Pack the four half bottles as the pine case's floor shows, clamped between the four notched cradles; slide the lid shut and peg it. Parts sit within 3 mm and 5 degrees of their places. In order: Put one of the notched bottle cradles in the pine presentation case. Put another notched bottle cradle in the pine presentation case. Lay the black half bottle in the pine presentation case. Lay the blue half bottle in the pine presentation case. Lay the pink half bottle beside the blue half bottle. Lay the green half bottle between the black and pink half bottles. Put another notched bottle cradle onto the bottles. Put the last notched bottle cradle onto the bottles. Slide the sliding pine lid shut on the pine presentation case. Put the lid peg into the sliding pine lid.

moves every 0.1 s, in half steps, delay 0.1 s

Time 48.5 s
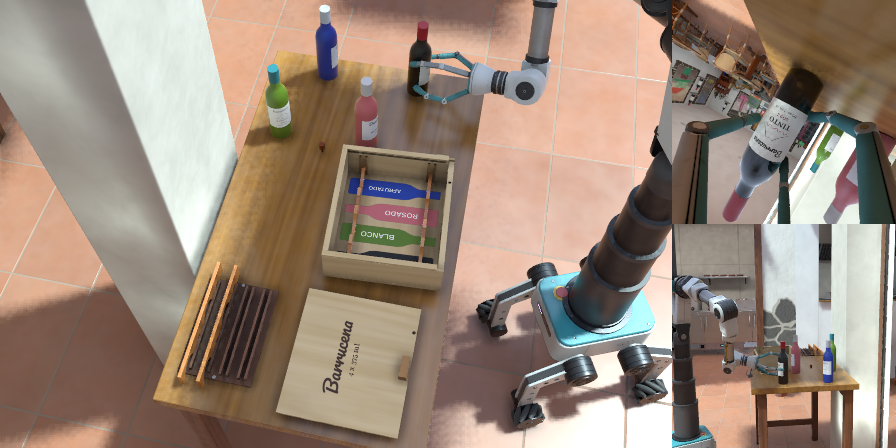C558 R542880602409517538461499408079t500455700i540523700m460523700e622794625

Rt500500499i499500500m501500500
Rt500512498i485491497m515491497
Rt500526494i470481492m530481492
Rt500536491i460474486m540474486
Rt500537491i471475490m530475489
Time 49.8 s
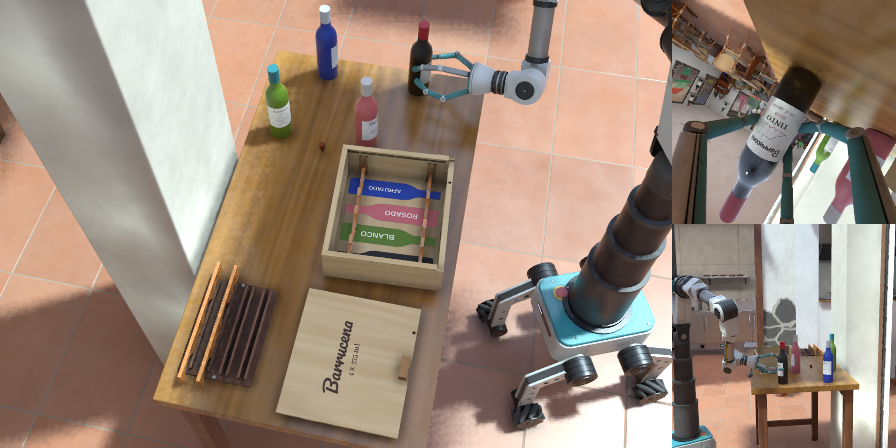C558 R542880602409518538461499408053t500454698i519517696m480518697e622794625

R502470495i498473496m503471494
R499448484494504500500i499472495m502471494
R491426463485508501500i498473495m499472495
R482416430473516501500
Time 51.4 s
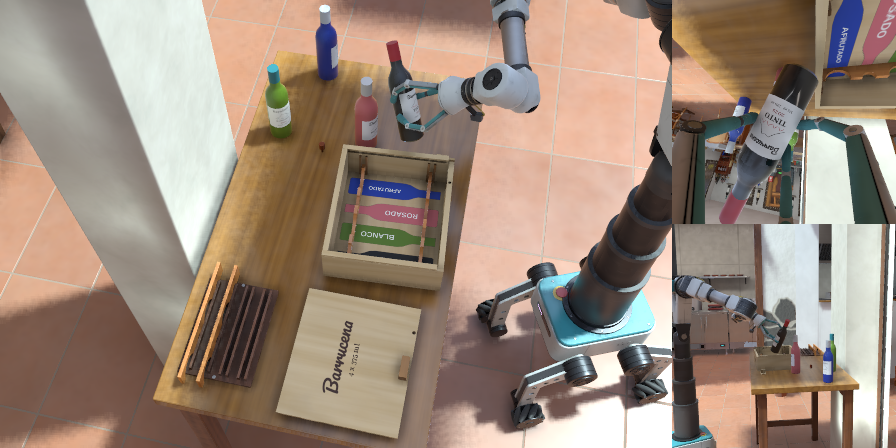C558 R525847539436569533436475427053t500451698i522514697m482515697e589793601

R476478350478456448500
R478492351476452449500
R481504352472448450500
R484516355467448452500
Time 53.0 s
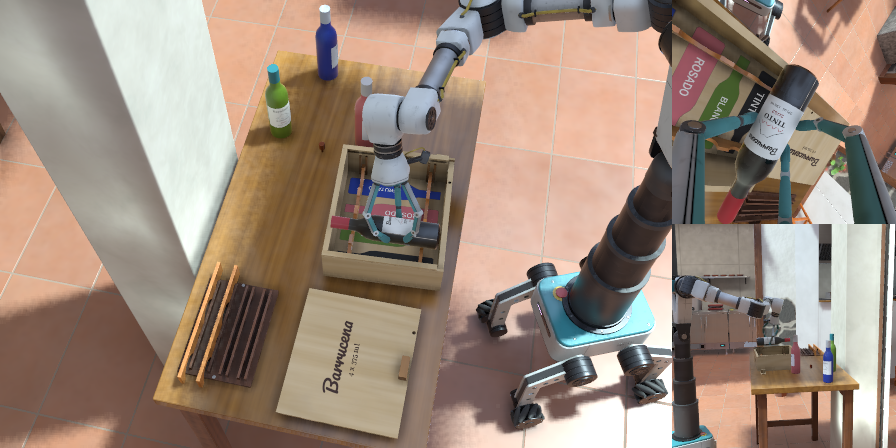C558 R521862465511589456485458411053t500450698i520513697m480514697e572798568

hold
R504496499
R503502497502500499500m498475495
R505514496503500497500
R505530496505500496500
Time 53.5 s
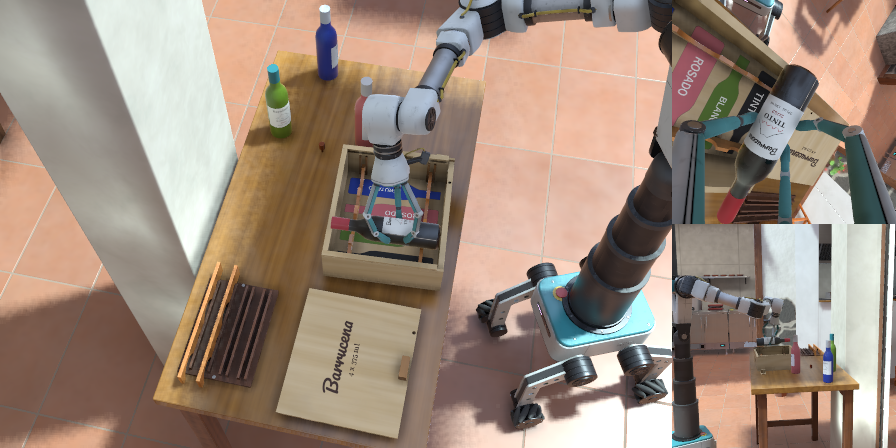C558 R521863465511589456485458411053t500450698i520513697m480514697e572798568

R505544496
R504556499
R504564499
R504570501
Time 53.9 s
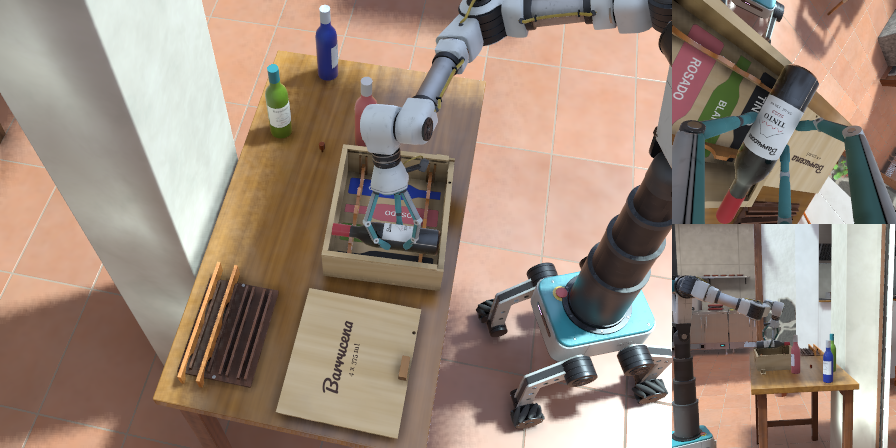C558 R522871464513590457484460410053t500450698i520514697m479514697e573802565

R504568499e507526485
R502558499e506522485
R502546499e504516488
R502534499e503514490
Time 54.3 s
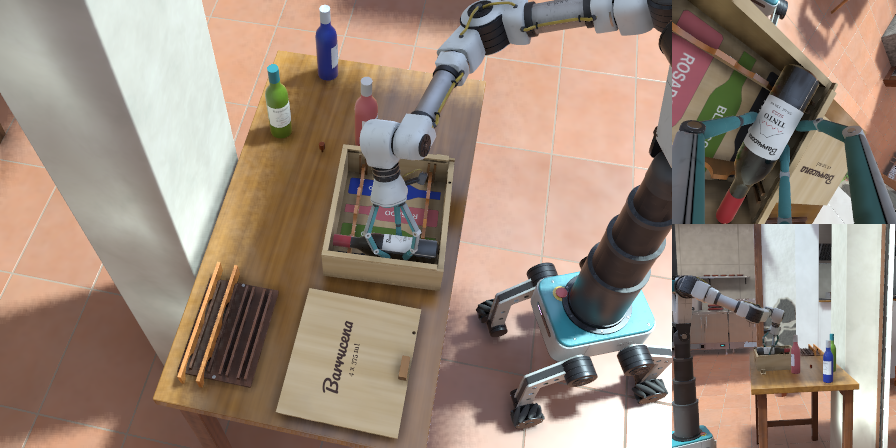C558 R522883464513590458484460410053t500450698i520514697m479514697e574806563

R504524501e501510491
R504514499e502508493
R504506499e500504494
R502502499e501502496
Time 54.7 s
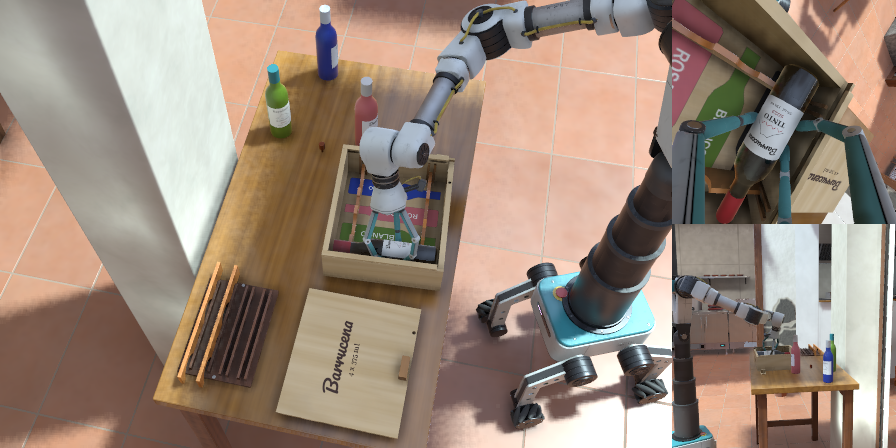C558 R522888464513590458484460410053t500450698i520514697m479514697e575808562

Re499500496
hold
hold
R502494499
hold
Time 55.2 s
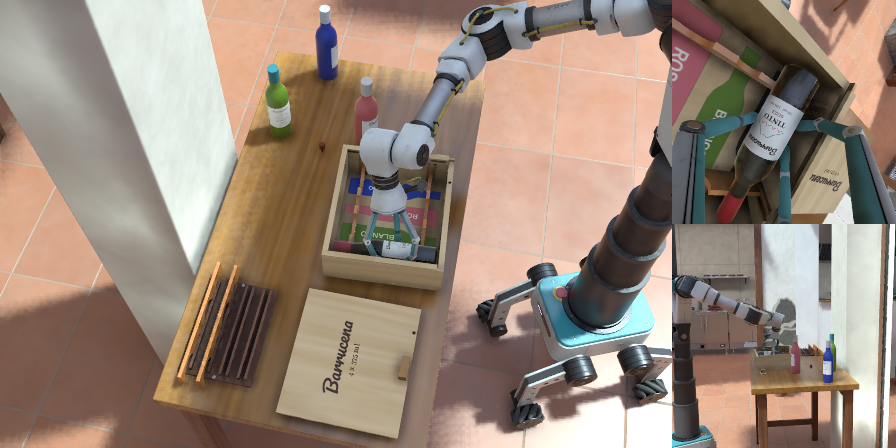C558 R522888464513590458484460410053t500450698i520514697m479514697e574808562

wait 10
R504498499t500534494i497484497m502483497
Rt500513499i499494499m501494499
Rt500499500i501500500m499500500
Rt500498500i502500500
Rt500498500i503500500m497500500
R502498499
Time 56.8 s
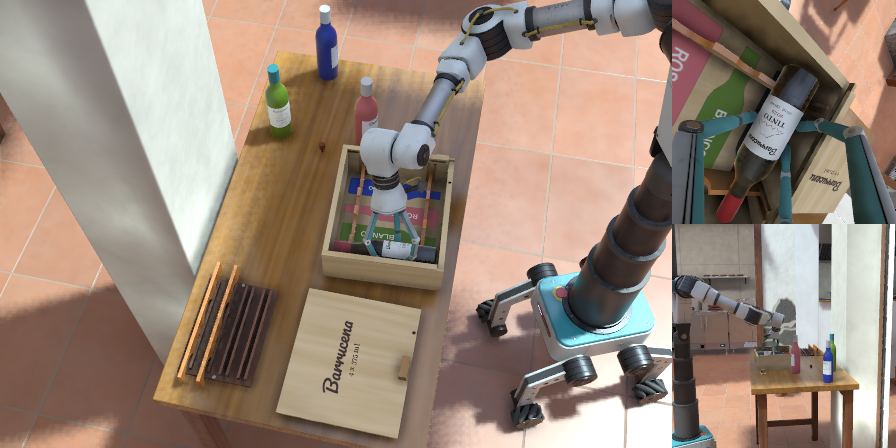C558 R522888464512590458484460410057t500447698i520515697m479515697e575808562

R503496501
R504484505
R505468513499500498500m499499500
R506444523t500501500
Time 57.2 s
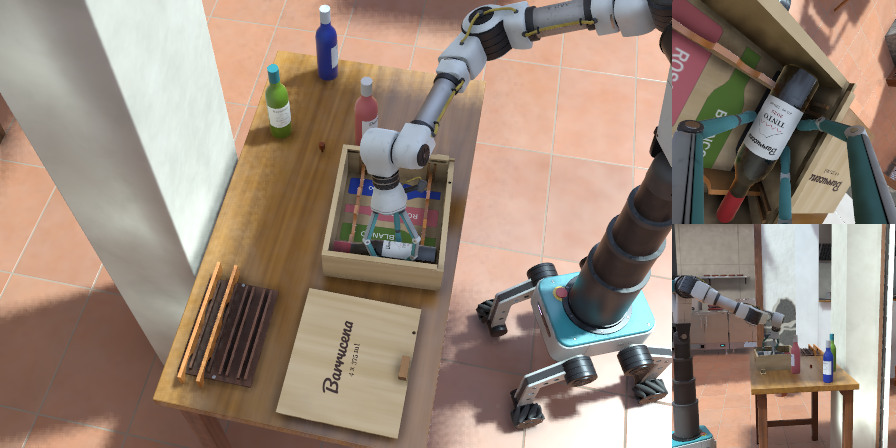C558 R522887465513590458484460410060t500447698i522515697m477516697e575807563

R508426531500502500500
R514416529496508501500t500502500i502501500m498500500
R518414521493518504500t500501500i511505501m490505501
R522418509486530507500t500495501i519510502m482510502
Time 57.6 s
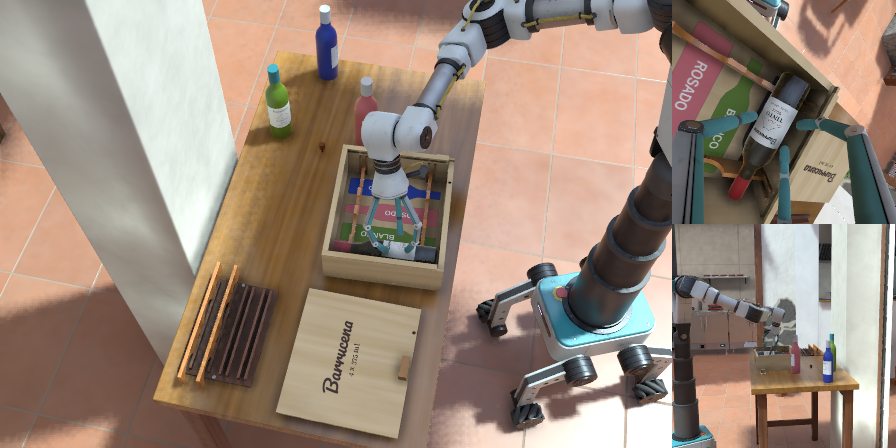C558 R523876469511589456482459411060t500448698i524515697m475515698e576803572

R527422499480542509500t500489501i522511502m479511502
R535428497472550510500t500487501i518510501m483510501
R539428502465554508500t500493500e566512600
R542434513456556507500t500499500
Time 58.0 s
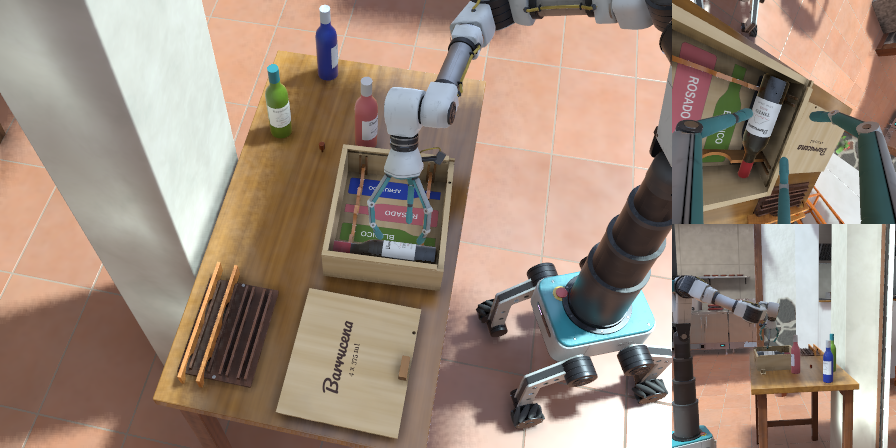C558 R526863469495584446464448422104t500436700i548528699m452528700e583804586

R545436527448556503500t500503500
R547448543441554501500t500504500m499500500
R545454558438550498500t500504500
R542466572435544497500t500503500
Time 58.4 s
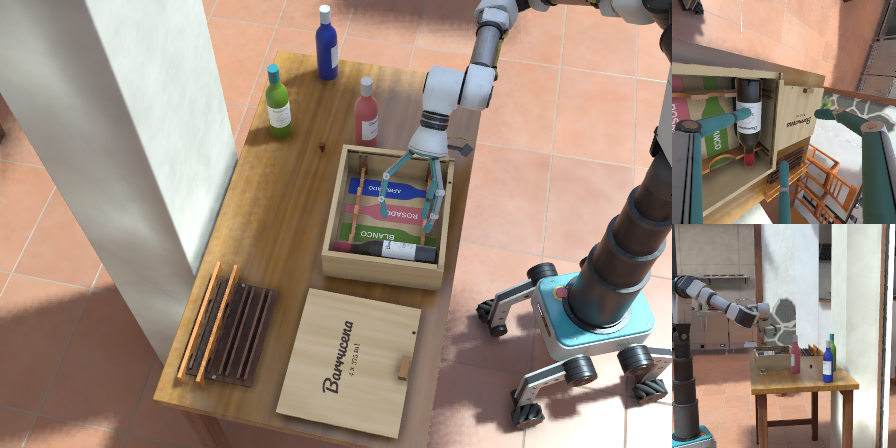C558 R531853473474566430446429454106t500439700i551530699m450529700e601809604

R539476582437538496500
R533488590439532495500
R528496594441528495500
R525504604441524495500
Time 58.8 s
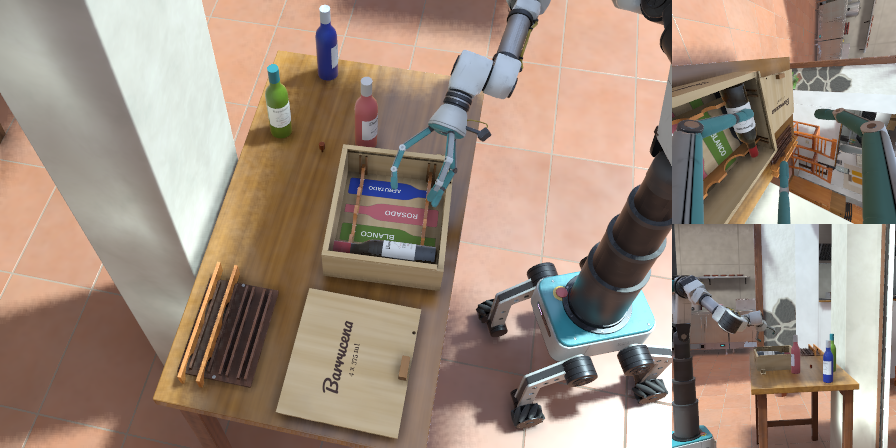C558 R535847486458540418438422493105t500441700i551530699m449529700e623810618

R521512611441524495500
R517518623441524495500
R510524634440524493500
R505526644442526492500
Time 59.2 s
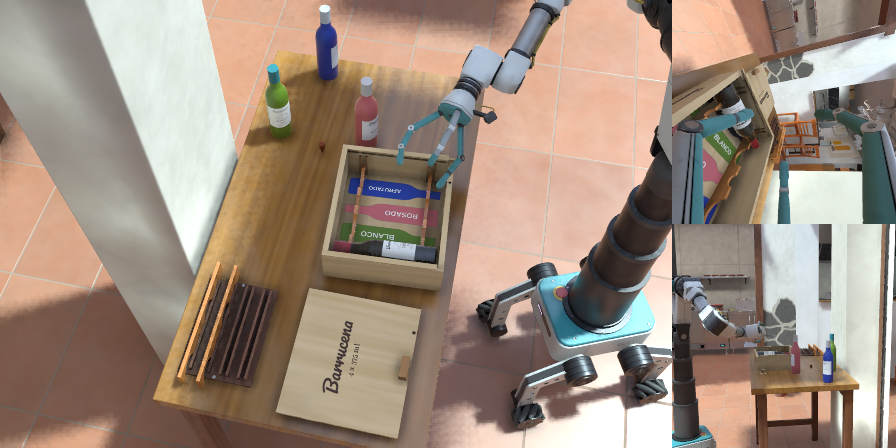C558 R537848504449515416436428526105t500441700i551530699m449529700e640808624

R500530648444526492500
R496532649446526491500
R492534649450526490500
R487534648454524488500
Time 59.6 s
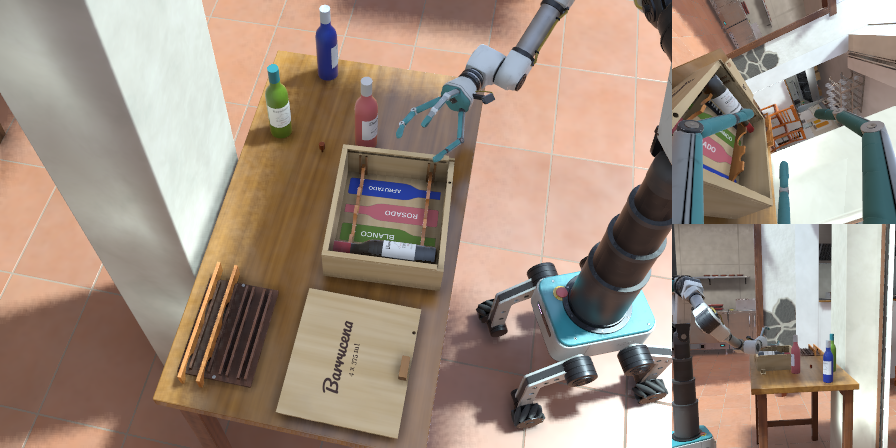C558 R536852529437493422438445555105t500441700i551530699m449529700e646806626

R482534646459524486500
R478534645463526485500
R473534643467526484500
R466534641471528483500
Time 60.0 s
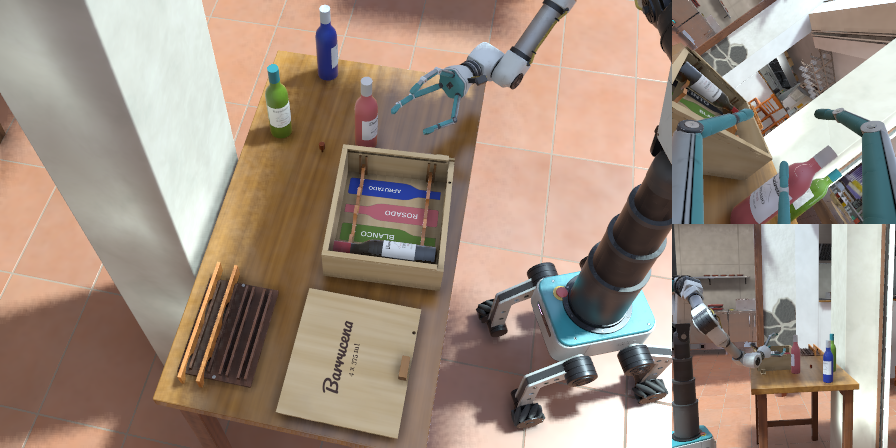C558 R532857553427482434443465574105t500441700i551530699m449529700e648807626

R461536640475528481500
R456536638478528480500
R451534635482528479500
R448532632485530475500e487500498
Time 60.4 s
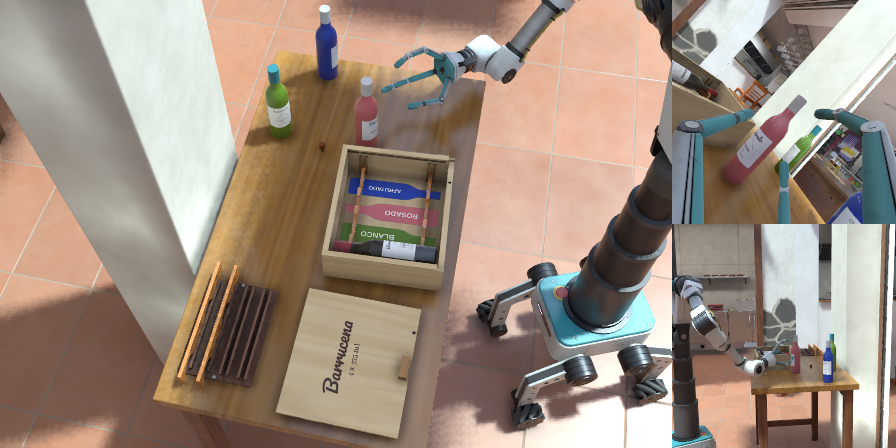C558 R524863577416482449451482585105t500441700i551530699m449529700e648809625

R444530627489530474500e483496500
R440528622491530474500e481494500
R440528616493530473500
R439524606497528472500
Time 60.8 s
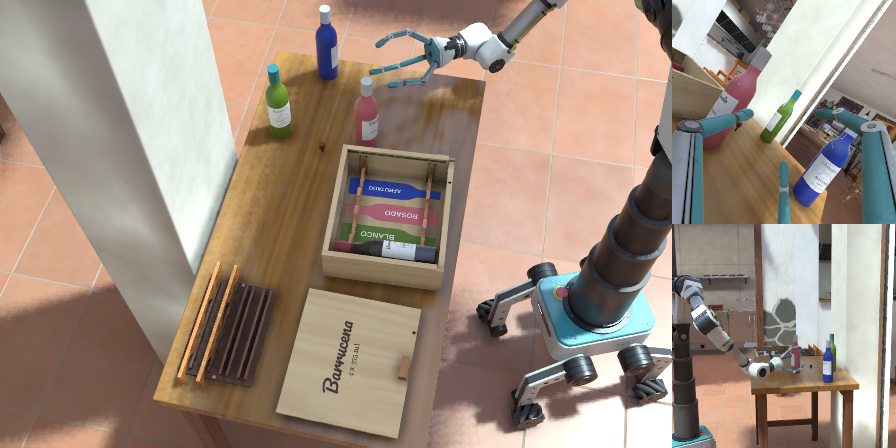C558 R514869599407492463464493593105t500441700i551530699m449529700e645808625

R441522599498528471500
R442518590499526473500
R445518580499524473500
R451512567500522477500
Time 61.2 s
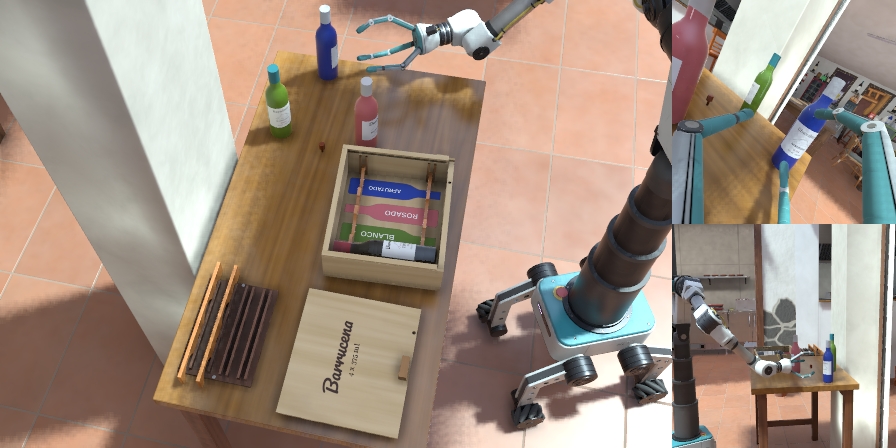C558 R503875617403506478477499597105t500441700i551530699m449529700e642808625

R461510553502518480500
R476504534502512487500
R489500517
hold
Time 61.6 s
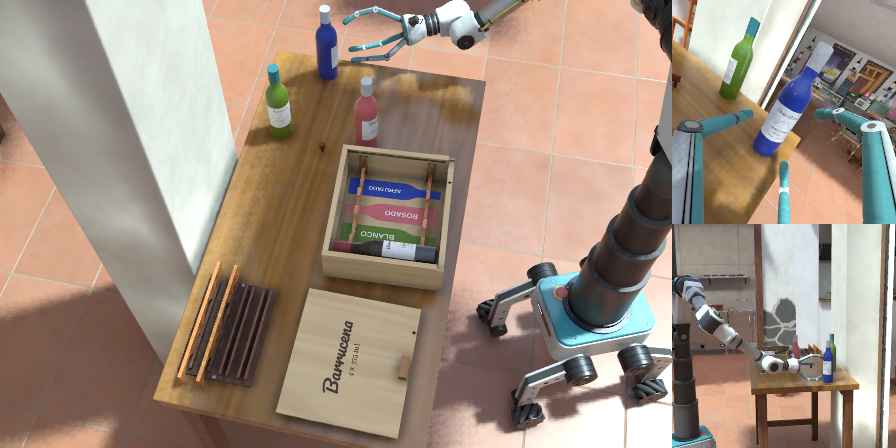C558 R497877626402516486486501599105t500441700i551530699m449529700e640808624

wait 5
R503494497
hold
hold
R492494494
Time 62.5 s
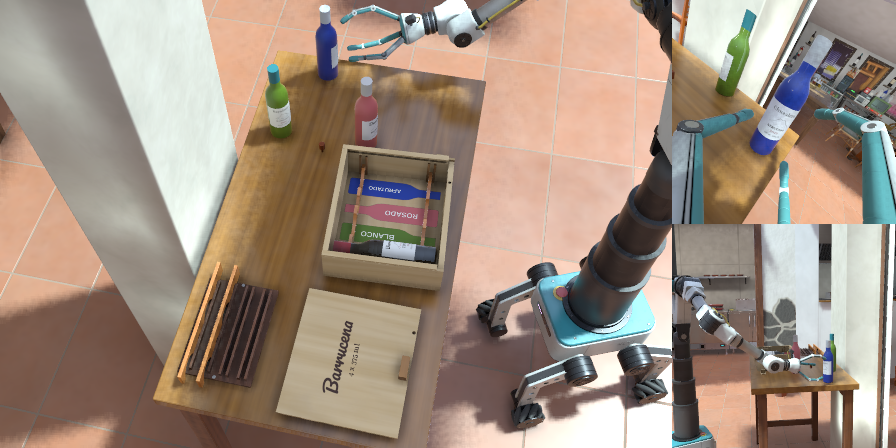C558 R496878626402517487487501599105t500441700i551530699m449529700e640808624

R478494491
R462498488
R449498488502502499500
R447500487
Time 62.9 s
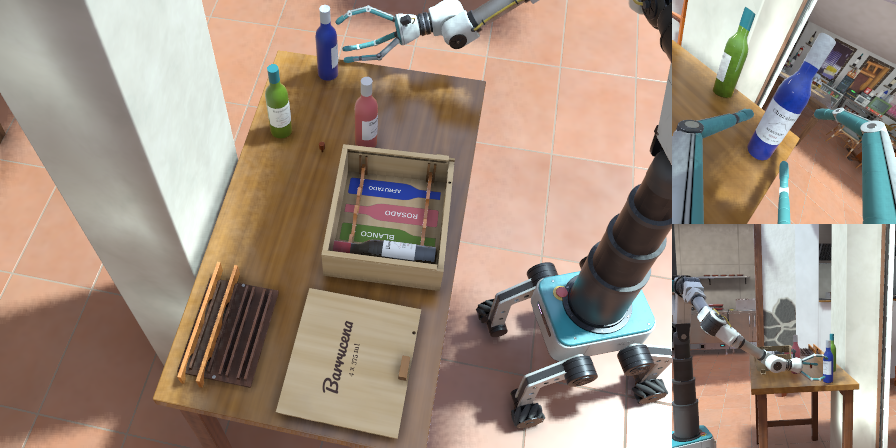C558 R491878625402517487487500599105t500441700i551530699m449529700e637811622

R447502488
R459502491
R470500491
hold
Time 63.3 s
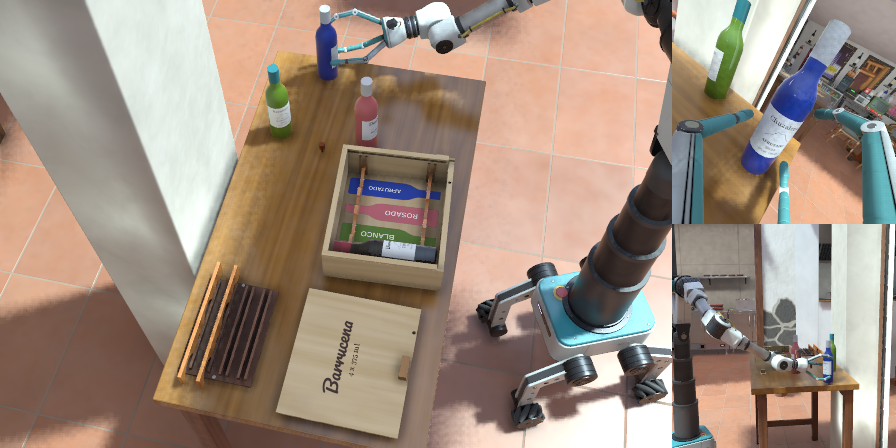C558 R483879624402517488488500599105t500441700i551530699m449529700e630815617

hold
hold
Rt500503500i497498500m502499500
Rt500505500i496497500m504498500
Rt500505500i496497500
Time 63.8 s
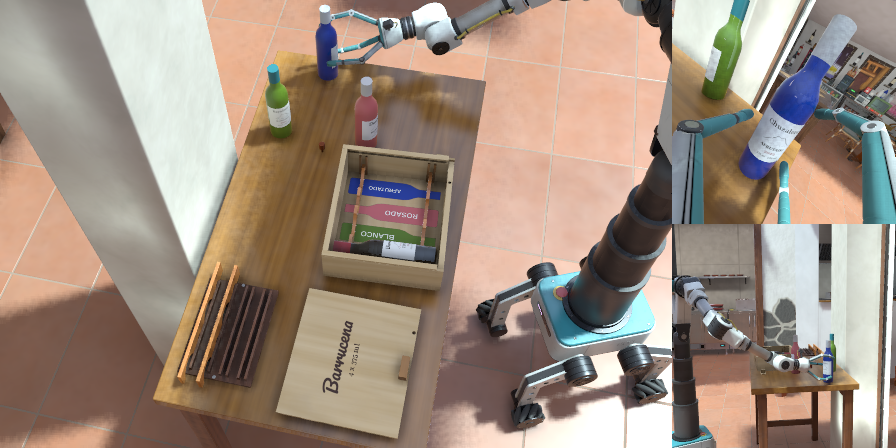C558 R482879624402518488488500599102t500443700i549529699m450529700e630816617

Rt500505500i496497500m504498500
Rt500505500i495497500m504497500
Rt500505500m504497500
Rt500505500i495498500m504497500
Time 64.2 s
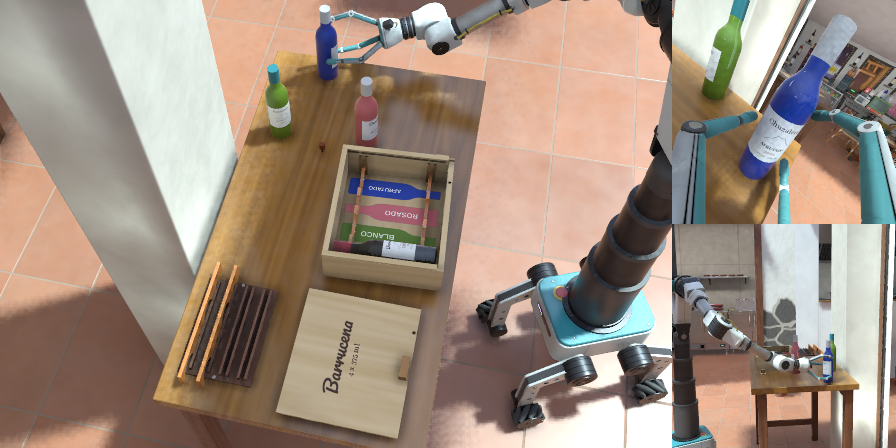C558 R482879624402517488488500599089t500449700i544525699m455526700e630816617

Rt500505500i496498500m504498500
R503496497t500505500i496498500m504498500
Rt500505500i496497500m504498500
Rt500499500i496497500m504498500
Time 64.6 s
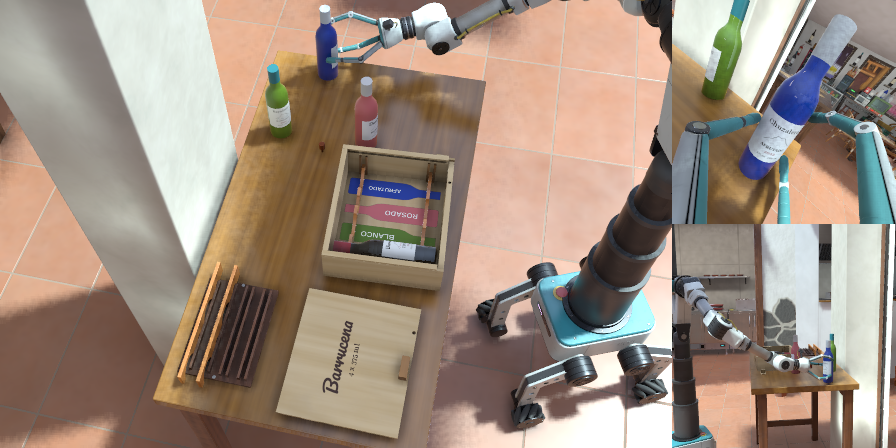C558 R482879624402517488488500599079t500454700i539523699m460523700e629816617

Rt500499500i496497500m504498500
Ri501500500m504497500
Rm504497500
Rm500499500
Rt500513498i483490497m515491497
Rt500526495i467481492m530482491
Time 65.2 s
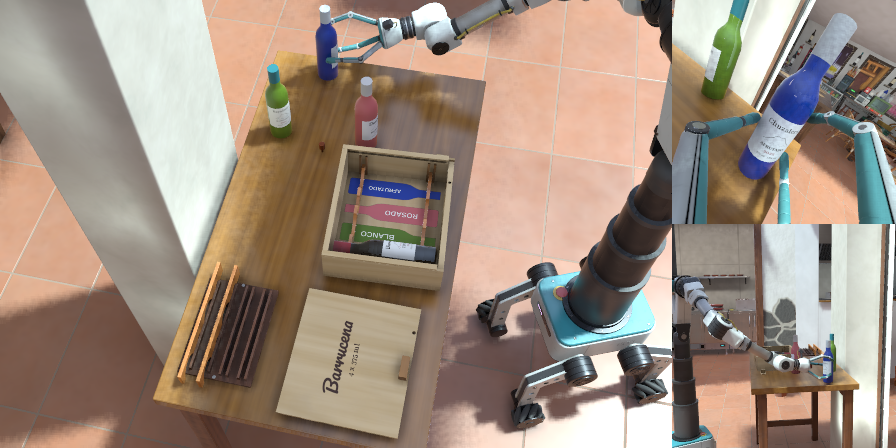C558 R482879624402517488488500599072t500454700i536521699m466520700e629816617

Rt500536491i458475486m541475485
Rt500537491i471476489m530475488
Rt500543488i480472490m520472490
Rt500539491i487470492m511470493
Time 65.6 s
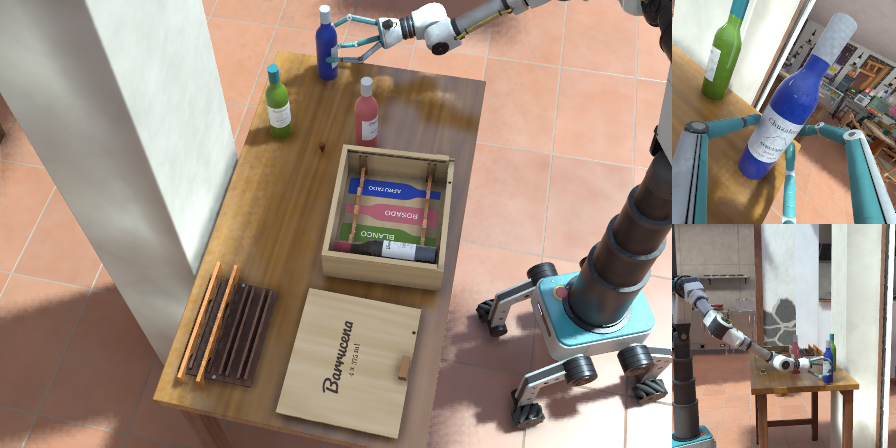C558 R481879624402518488488500599048t500455699i514519696m488519695e629816617

Ri488469492m509469493
Ri489469491m508469493
Rt500540490i490469491m506469493
Ri492469491m505469493
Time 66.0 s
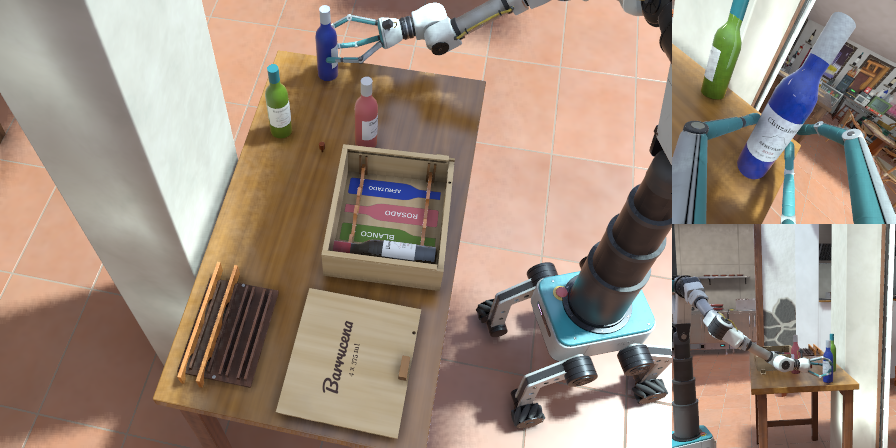C558 R481879624402518488488500599048t500453699i515517697m487517696e629816617

Ri493469492m503469493
Ri494469492m502469494
Ri496469492m501468494
Ri497469493m500469495
R507494496
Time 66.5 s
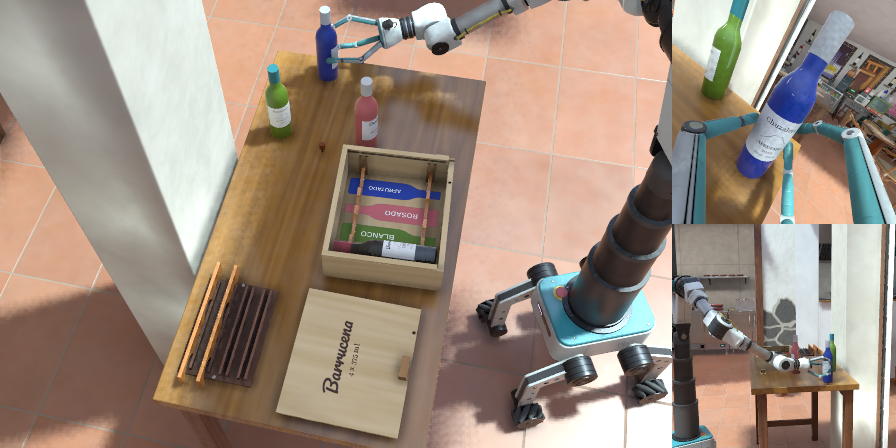C558 R481879624402518488488500599047t500452698i516515697m487515696e629816617

hold
R507494496
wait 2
Re488490502
R504494494e481478506
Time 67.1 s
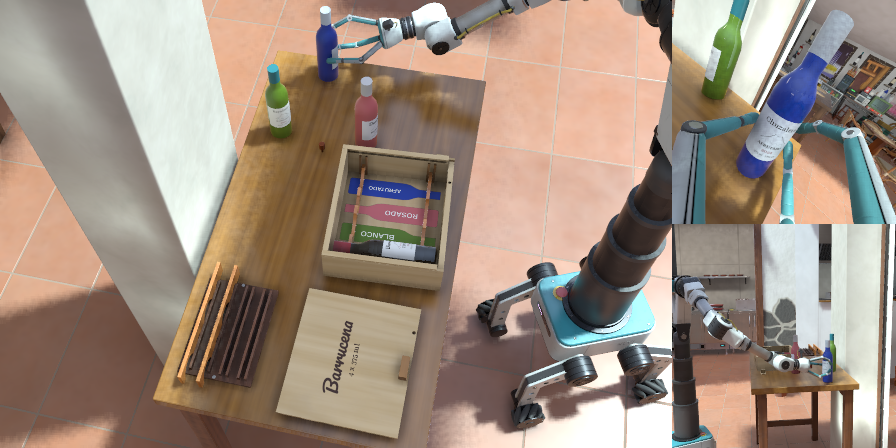C558 R482879624402518488488500599048t500452698i516515697m487515696e629816617

Re474468509
Re469464508
R505494496e468464507
Re468466505
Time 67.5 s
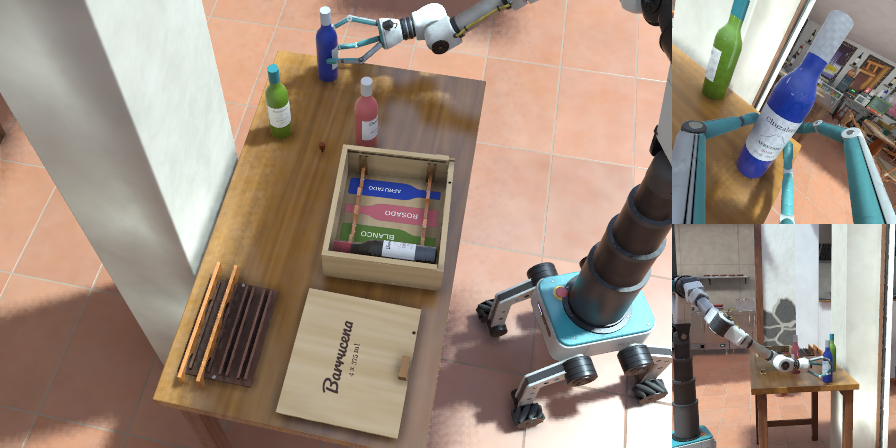C558 R482879624402517488488500599048t500452698i516515697m487515696e626810619

Re470468504
Re469470502
Re470474500
Re470476498
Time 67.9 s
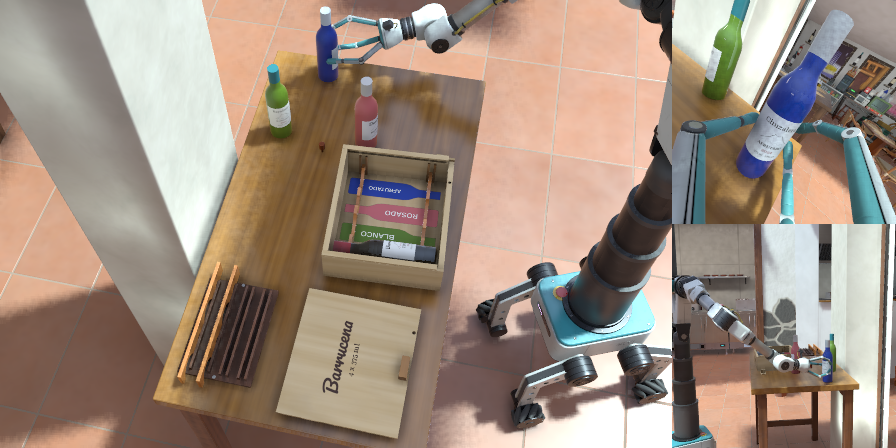C558 R482879624402517488488500599048t500451698i516515697m487515696e621804620

Re469478496
R506492498e471478495
R505478496e482474502
R502458495502498499500
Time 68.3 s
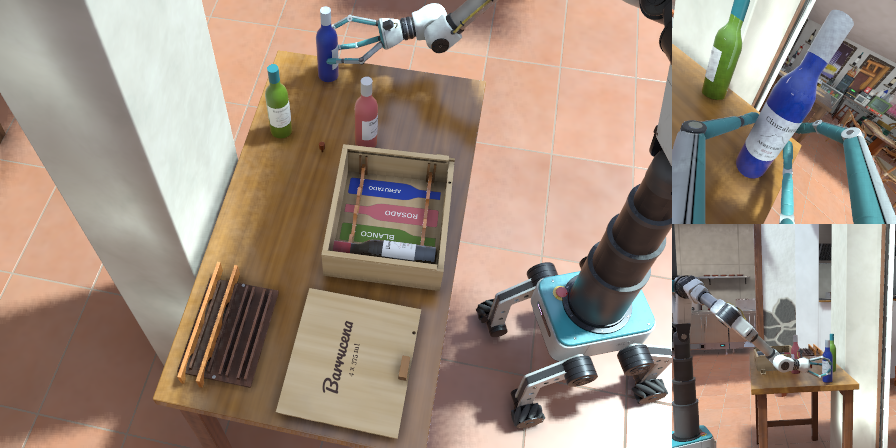C558 R482879624402518488488500599048t500451698i516515697m487515696e617799620

R495430487509492497500
R485406475518486492500
R474394454533476485500
R465392436545468478500
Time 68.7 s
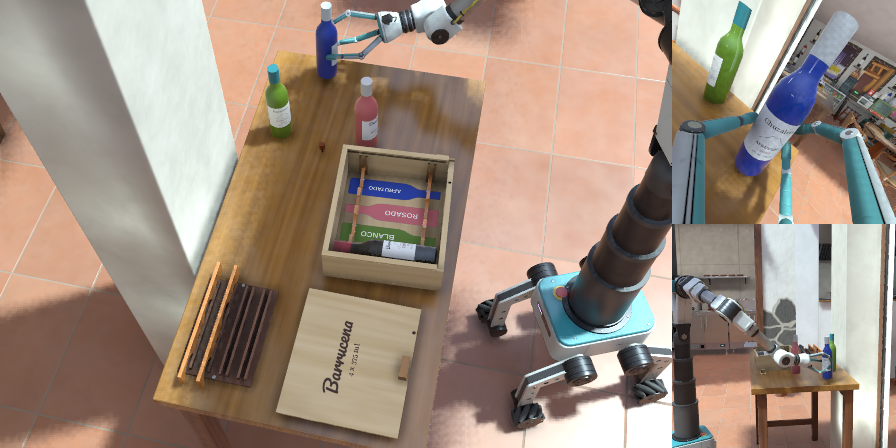C558 R480870622404522485483494598047t500450698i514514696m484513697e619790625

R465396421552462474500
R467404410556458472500t500545490i500471494m503472493
R473412403557456474500
R479418397557458476500e472472493
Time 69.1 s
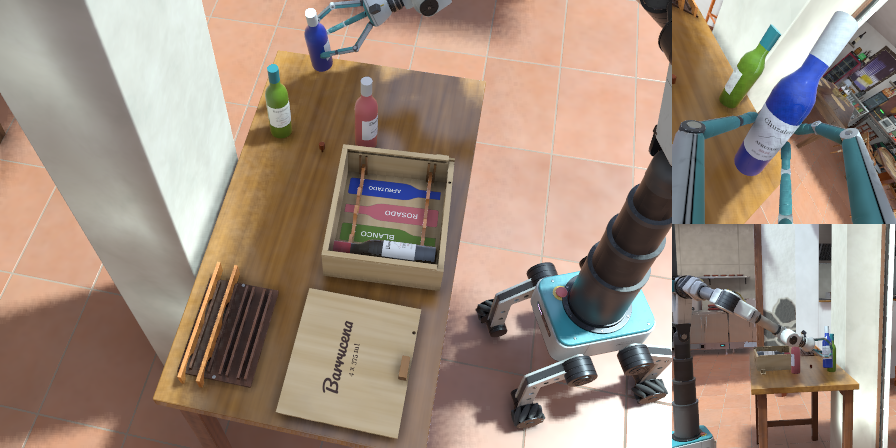C558 R474857610413542474460471587047t500450698i514514696m484513697e619781626

R488426384556458479500e464476487
R491430376558454478500e448478478
R494436377558452478500
R497444374558450478500
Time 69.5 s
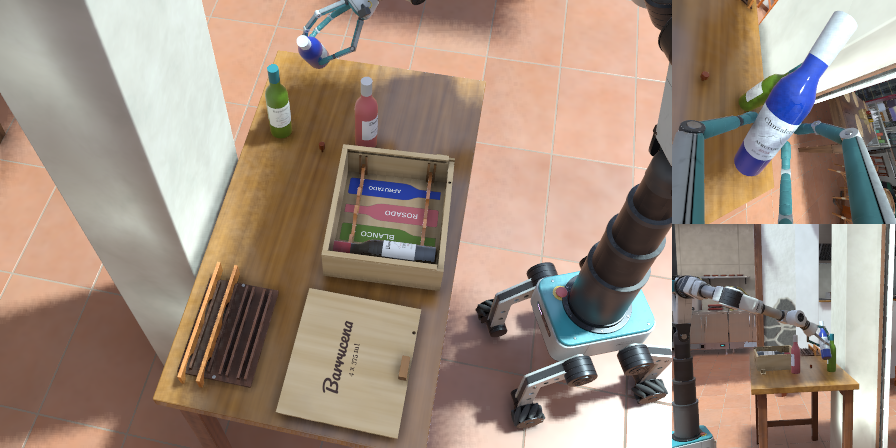C558 R471848592427562471437453562047t500450698i514514697m484513697e612778623

R500450375558450478500
R505456372558450478500
R509462372558448478500e413486437
R515468370558448478500e408480428
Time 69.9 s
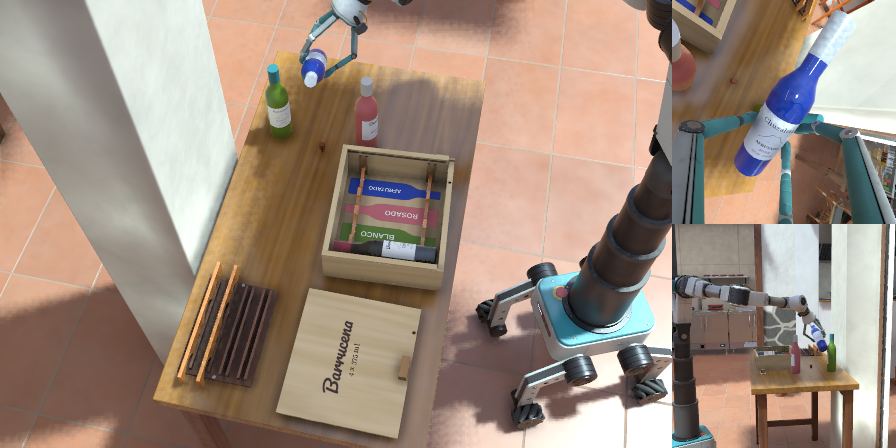C558 R472843572443579476418448524047t500449698i515513697m485512697e600776615

R521476370556446479500
R525482371556446479500
R532488373555444477500
R537494373554444477500
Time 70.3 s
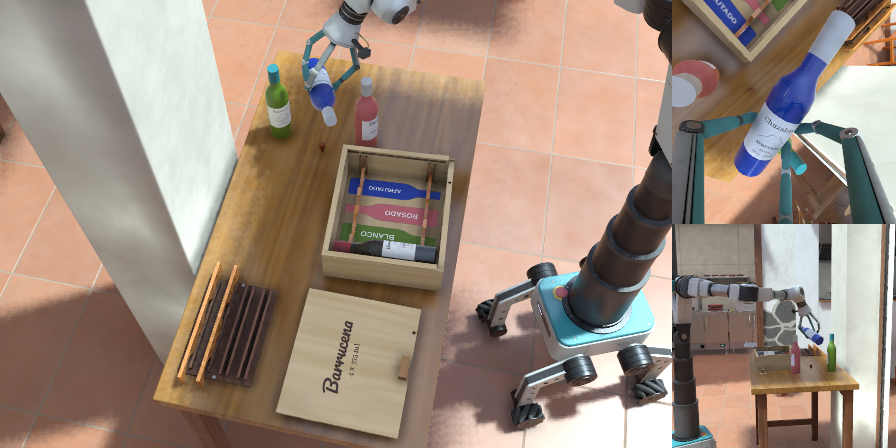C558 R475841552459590488411457482047t500449698i515513697m485512697e585773602

R545502379554442477500e423484399
R551508383551442476500e431482399
R557516389551442476500e437484397
R564524396548440475500e444488399
